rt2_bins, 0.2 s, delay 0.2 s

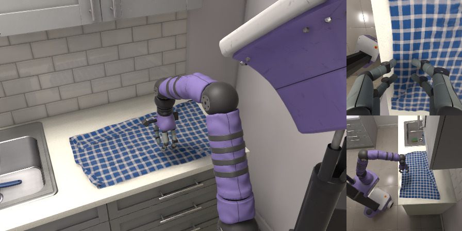R 324 -405 1007, 0 0 -100, 53 -85 0, 30, tips 19 -23 147, 18 23 147, -18 23 147, -18 -23 147. Camera 168 629 1860, 10 -82 -57, -99 -12 0

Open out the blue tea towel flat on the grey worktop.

0 158 150 127 128 128 128 195 128 128 128 128 128 128 128 128 128 128 128 128
